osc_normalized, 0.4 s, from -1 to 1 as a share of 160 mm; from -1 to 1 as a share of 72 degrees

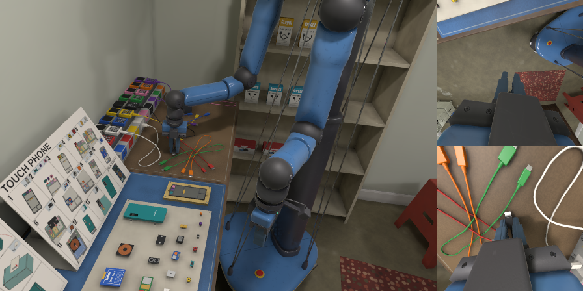R 456 -118 20, 0 0 -100, 96 -28 0, 15. L 324 468 112, 0 0 -100, -72 -70 0, 13. Base. Camera 649 984 792, -27 -79 -55, -96 28 8

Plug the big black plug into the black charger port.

[0.166, 0.359, 0.237, 0.000, -0.002, -0.137, 1.00, 0.000, 0.000, 0.000, 0.000, 0.000, 0.000, 0.72, 0.000, 0.000, 0.000]
